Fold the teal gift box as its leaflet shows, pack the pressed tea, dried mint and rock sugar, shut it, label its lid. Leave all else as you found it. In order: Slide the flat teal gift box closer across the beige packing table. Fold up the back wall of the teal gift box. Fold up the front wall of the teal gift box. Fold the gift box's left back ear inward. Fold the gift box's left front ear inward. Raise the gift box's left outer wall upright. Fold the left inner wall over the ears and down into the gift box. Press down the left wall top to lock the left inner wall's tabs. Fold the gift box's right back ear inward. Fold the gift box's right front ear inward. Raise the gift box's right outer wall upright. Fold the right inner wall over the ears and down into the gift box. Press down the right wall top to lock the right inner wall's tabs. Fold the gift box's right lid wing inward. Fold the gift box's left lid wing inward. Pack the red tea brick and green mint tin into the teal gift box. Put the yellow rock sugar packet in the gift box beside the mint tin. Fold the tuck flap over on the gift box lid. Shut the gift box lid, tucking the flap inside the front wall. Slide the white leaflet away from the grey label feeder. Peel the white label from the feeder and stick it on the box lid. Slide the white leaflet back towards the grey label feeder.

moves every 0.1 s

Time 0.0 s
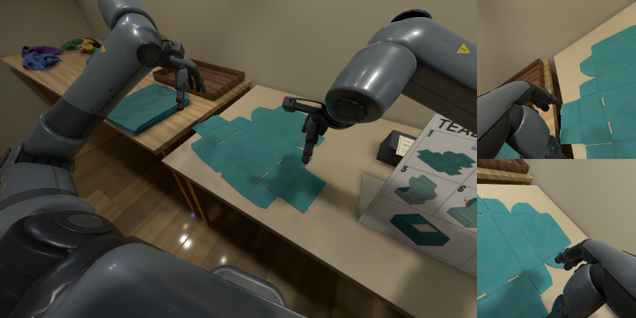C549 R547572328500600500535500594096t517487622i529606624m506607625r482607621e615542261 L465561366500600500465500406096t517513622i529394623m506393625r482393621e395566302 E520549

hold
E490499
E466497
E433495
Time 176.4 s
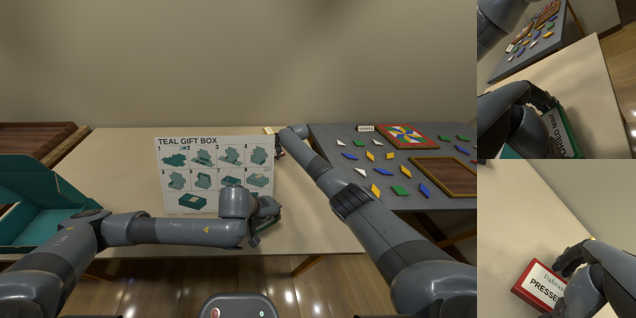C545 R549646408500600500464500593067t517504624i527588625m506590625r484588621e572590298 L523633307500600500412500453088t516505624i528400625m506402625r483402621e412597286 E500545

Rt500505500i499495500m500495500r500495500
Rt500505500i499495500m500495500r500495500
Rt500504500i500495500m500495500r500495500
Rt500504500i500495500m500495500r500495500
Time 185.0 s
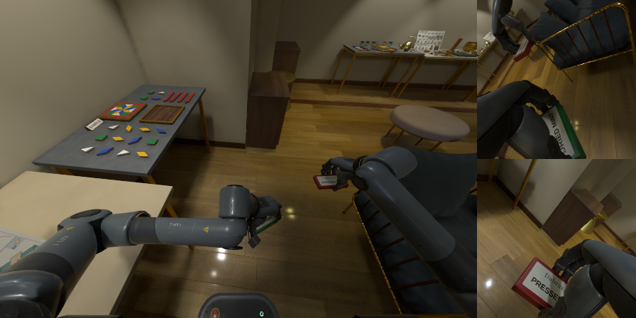C545 R588620342500600499492501600051t517511624i526579625m506579625r485579621e614597234 L523633306500600500412500453088t517504624i528400625m506401624r483401621e412597285 E500545

L500498497t499488502i501503501r499503500 B470500504
Li501504501r499503501 B463500505
Li501504501r500503501 B456500504
Li501504501r499503501 B451500504
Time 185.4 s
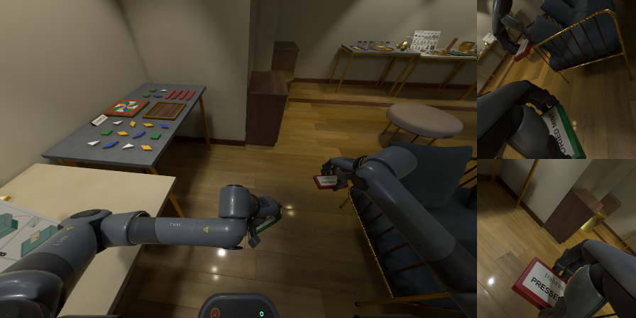C545 R588620342500600499492501600051t517511624i526579625m506579625r485579621e614597234 L523633306500600500412500453088t516505624i528400625m506401624r483401622e412597285 E500545

Li502503501r499502500 B445500504
Li502503501r499502500 B441500503
R500499499 Lt500488501i501504501r499502500 B436499503
Li501505501m499506501r499503500 B433499503
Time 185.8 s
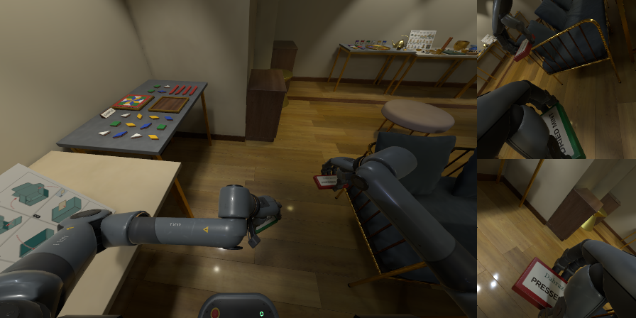C545 R588620342500600500492500600051t517511624i526579625m506579625r485579621e614597231 L523633306500600500412500453088t516505624i529399625m506401624r483401621e412597282 E500545

Li501504501r499503501 B430499502
Li501503501r499503501 B429499501
Li502503501m499506500r499503501 B427499501
Lt500489502i501504501m499506500r499502500 B427499500
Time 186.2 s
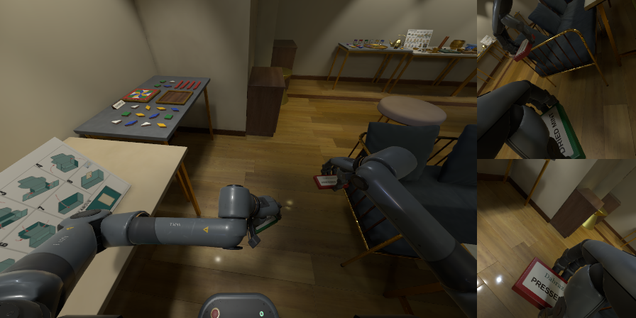C545 R588620342500600500492500600051t517511624i526579625m506579625r485579621e614597235 L523633307500600500412500453088t516504624i529398625m506401625r483401622e412597286 E500545

Li501505501m499506500r499502500 B428500499
Li501504501m499506500r499502500 B429500498
Li502503501r499502500 B433500499
Li502503501r499503500 B435500500
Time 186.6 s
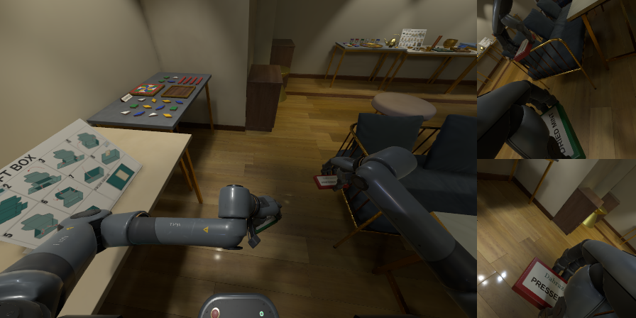C545 R588620342500600500492500600051t517511624i526579625m506579625r485579621e614597235 L523633307500600500412500453088t516504624i529399625m506401625r483401621e412597286 E500545

Li501504501m499506500r499503501 B439500500
Li501504501m499506500r499503501 B444500500
Li501504501r499503501 B449500500
Lt501489502i501503501m499506501r499502500 B455500500
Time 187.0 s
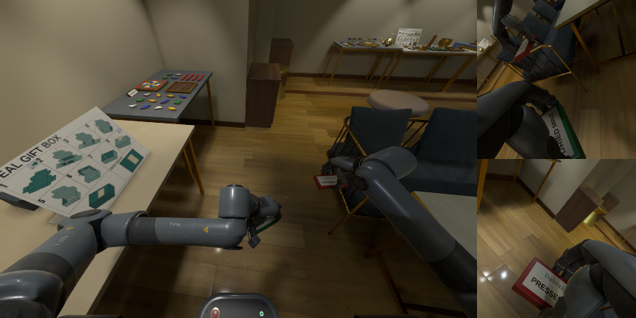C545 R588620342500600500492500600051t517511624i526579625m506579625r485579621e614597235 L523633307500600500412500453088t516504624i528399625m506402625r483401622e412597286 E500545

Li502503501m499506501r499502500 B462500500
Li501504501m499506500r499502500 B469500500
Li501504501m499506500r499502500 B476500500
Li501504501m499506500r499502500 B484500500
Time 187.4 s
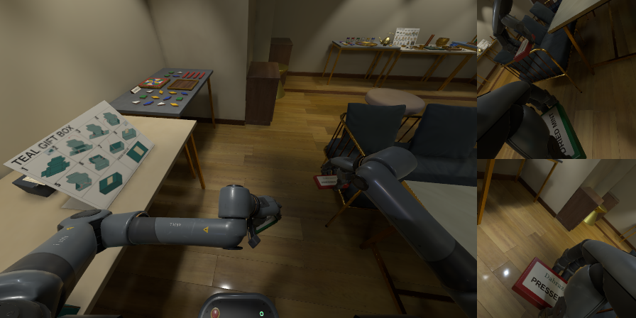C545 R588620342500600500492500600051t517511624i526579625m506579625r485579621e614597235 L523633307500600500412500453088t517505624i529399625m506402625r483401621e412597286 E500545

Li502503501m499506500r499502500 B491500500
Lt499488501i502503501m499506500r499503501 B497500501
Li502504501m499506500r499503501 B500500505
Li502504501m499506500r499503501 B501500513
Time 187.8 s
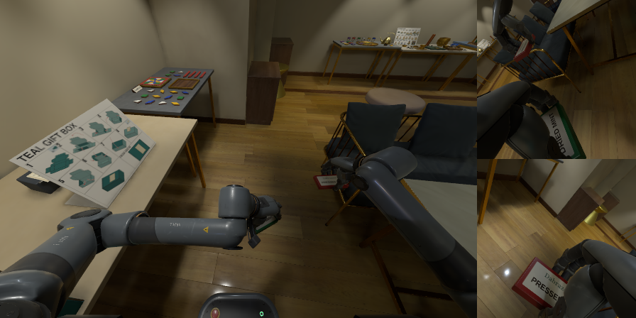C545 R588620342500600500492500600051t517511624i526579625m506579625r485579621e614597235 L523633307500600500412500453088t517504624i529399625m506402625r483401622e412597286 E500545

Lt500489502i502504501m499506500r499502500 B500500522
R499499500 Li502503501m499506500r499502500 B499500530
R498499500 Li502503501m499506500r499502500 B499500536
L499499500i502504501r499502500 B499500542
